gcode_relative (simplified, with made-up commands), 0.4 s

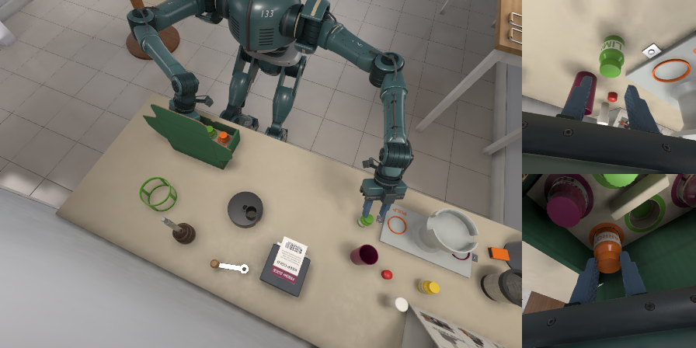R 573 -66 865, 31 -14 -94, 39 92 -1, 28. L 582 634 875, 45 22 -86, -45 89 -1, 44. Base. Camera 914 384 1612, -38 -16 -91, -41 91 1

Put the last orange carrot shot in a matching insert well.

T1 G91 G1 X0.2 Y0.4 Z-16.5 A0.0 B0.0 C0.0 S24.2
T2 G91 G1 X4.9 Y2.1 Z-26.1
